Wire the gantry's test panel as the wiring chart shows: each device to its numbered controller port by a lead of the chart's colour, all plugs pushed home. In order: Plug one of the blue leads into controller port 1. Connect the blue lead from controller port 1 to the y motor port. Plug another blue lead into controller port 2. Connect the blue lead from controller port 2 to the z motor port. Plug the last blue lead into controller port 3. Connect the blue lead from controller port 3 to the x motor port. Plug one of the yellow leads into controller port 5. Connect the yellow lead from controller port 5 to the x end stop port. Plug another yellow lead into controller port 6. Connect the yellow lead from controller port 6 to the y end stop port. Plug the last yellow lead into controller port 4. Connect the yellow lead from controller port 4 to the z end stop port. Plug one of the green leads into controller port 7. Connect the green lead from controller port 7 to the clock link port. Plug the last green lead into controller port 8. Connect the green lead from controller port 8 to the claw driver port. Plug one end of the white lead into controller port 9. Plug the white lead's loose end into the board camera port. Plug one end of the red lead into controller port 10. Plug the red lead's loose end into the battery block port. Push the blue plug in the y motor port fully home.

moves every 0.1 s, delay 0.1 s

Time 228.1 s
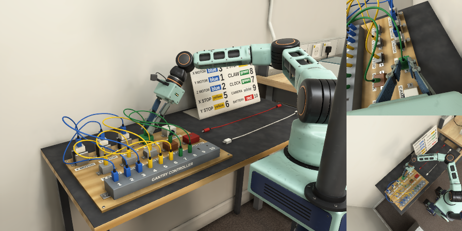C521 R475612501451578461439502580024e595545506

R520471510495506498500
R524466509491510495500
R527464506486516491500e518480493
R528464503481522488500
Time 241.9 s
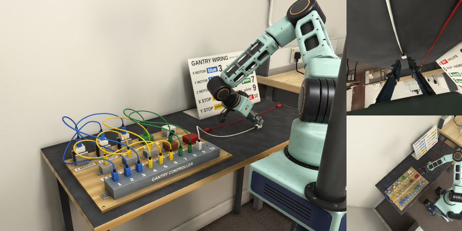C521 R582618533563562547440500580024e603515496

R503510503
R502508502e503507503
hold
R501503500
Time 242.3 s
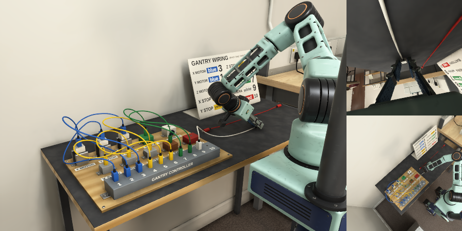C521 R583623535563562547440500580024e603518497

R501503500500500500490
R501503500500500500490
R501503500499500501490
R500502500499500501483
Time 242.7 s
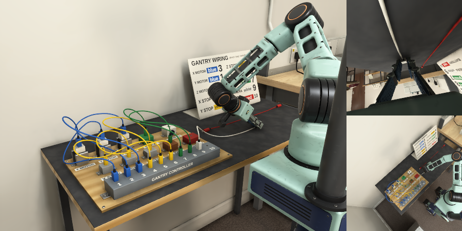C521 R583623535563561548440500580017e603519497

hold
hold
hold
hold
R496485498497500505500
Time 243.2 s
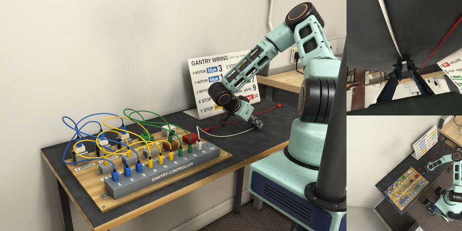C521 R583623535563562547440500580016e603519497

R491466495493500510500e523467476
R485449492488500515500e534458464
R480443491485501520500e540460457
R473441491483501524500e538473461
